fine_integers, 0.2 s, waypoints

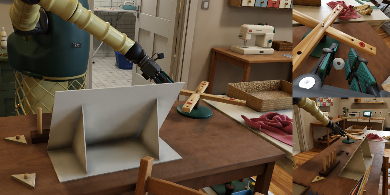R 821 70 133, 69 39 -61, 53 -84 6, 30. Camera 1692 -1020 567, -64 69 -33, 71 70 8
82059,6960,13298,-25360,-7727,-12809,2950

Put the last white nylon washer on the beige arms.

82763,12088,14275,-24904,-7039,-13492,8
